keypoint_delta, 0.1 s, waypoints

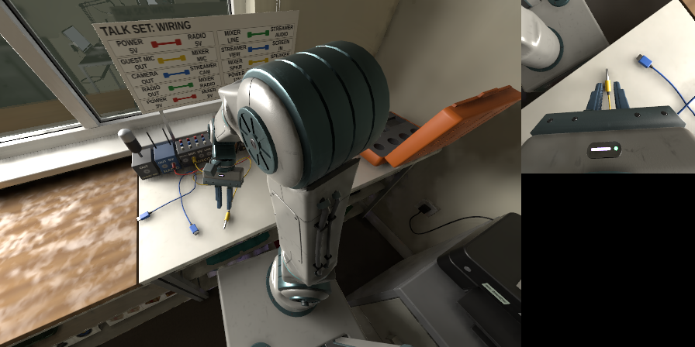R -114 475 286, -6 87 -48, -99 0 11, 20. Base. Camera 547, 0 75 66, 100 0 0

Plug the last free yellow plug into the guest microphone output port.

R504526497503500499494500500 B500500500
